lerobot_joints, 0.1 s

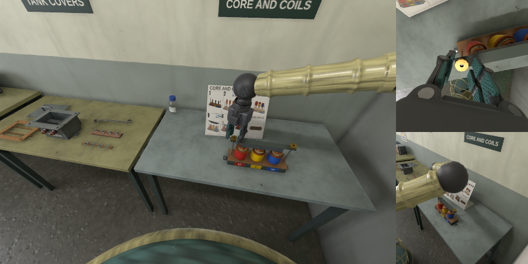R joints 119 34 62 116 -72 -71 -77, 637 -58 166, 0 0 -100, -50 -86 0, 39. Torso joints 478. Base. Camera 132 14 643, 72 13 -68, 18 -98 0
{"j1.pos": 119.3, "j2.pos": 34.1, "j3.pos": 62.3, "j4.pos": 116.0, "j5.pos": -72.0, "j6.pos": -71.0, "j7.pos": -76.7, "grip.pos": 35, "t1.pos": 477.6, "forward.pos": 0.0, "left.pos": 0.0, "turn_left.pos": 0.0}

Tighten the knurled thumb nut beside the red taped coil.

{"j1.pos": 120.6, "j2.pos": 33.4, "j3.pos": 60.8, "j4.pos": 116.0, "j5.pos": -71.1, "j6.pos": -69.7, "j7.pos": -66.0, "grip.pos": 18, "t1.pos": 477.6, "forward.pos": 0.0, "left.pos": 0.0, "turn_left.pos": 0.0}
